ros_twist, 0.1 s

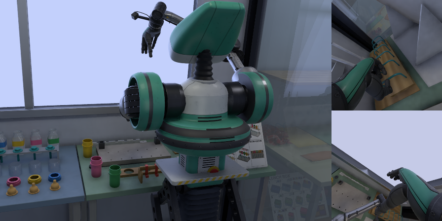R 516 61 514, 0 0 -100, 100 0 0, 96, tips 15 -12 123, 21 106 124, 4 106 125, -13 107 122, -28 104 102. L 529 -155 96, 1 -1 -100, 0 100 -1, 5, tips 17 -33 106, 18 -62 107, 6 -44 73, -10 -40 65, -21 -39 59. Base. Camera -945 484 724, 89 -33 -31, -32 -94 6

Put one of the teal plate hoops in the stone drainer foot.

right_twist: {linear: {x: 0.000, y: 0.000, z: 0.000}, angular: {x: 0.00, y: 0.00, z: 0.00}}
right_gripper: {position: 0.096}
right_thumb: {thumb_x: 0.000, thumb_y: 0.000, thumb_z: 0.000}
right_index: {index_x: 0.000, index_y: 0.000, index_z: 0.000}
right_middle: {middle_x: 0.000, middle_y: 0.000, middle_z: 0.000}
right_ring: {ring_x: 0.000, ring_y: 0.000, ring_z: 0.000}
right_little: {little_x: 0.000, little_y: 0.000, little_z: 0.000}
left_twist: {linear: {x: 0.005, y: 0.005, z: -0.034}, angular: {x: 0.00, y: 0.00, z: 0.00}}
left_gripper: {position: 0.005}
left_thumb: {thumb_x: 0.000, thumb_y: 0.000, thumb_z: 0.000}
left_index: {index_x: 0.000, index_y: 0.000, index_z: 0.000}
left_middle: {middle_x: 0.000, middle_y: 0.000, middle_z: 0.000}
left_ring: {ring_x: 0.000, ring_y: 0.000, ring_z: 0.000}
left_little: {little_x: 0.000, little_y: 0.000, little_z: 0.000}
cmd_vel: {linear: {x: 0.000, y: 0.000}, angular: {z: 0.00}}
